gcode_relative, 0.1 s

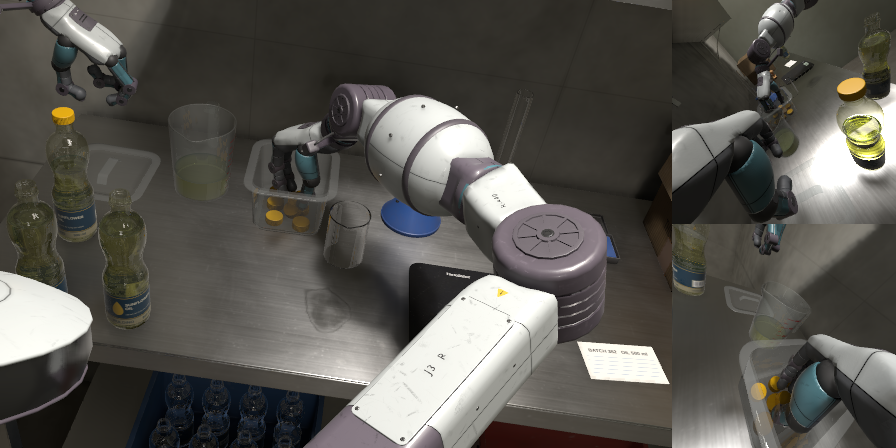R 905 -195 56, 0 1 -100, 71 71 1, 27, tips 21 30 153, 30 75 154, 5 80 155. L 925 156 169, 4 0 -100, 0 100 0, 19, tips 24 -31 133, 25 -86 135, 9 -55 92. Camera -135 -264 817, 79 -1 -62, 8 -99 13

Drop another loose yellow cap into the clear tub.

T1 G91 G1 X0.0 Y-0.4 Z21.1 A0.0 B0.0 C0.0 S40.1
T1 M100 (thumb) 0.0 1.2 -1.0
T1 M100 (index) 0.0 1.2 -0.1
T1 M100 (middle) 0.1 -0.9 -1.0
T2 G91 G1 X0.0 Y0.0 Z0.0 A0.0 B0.0 C0.0 S19.5
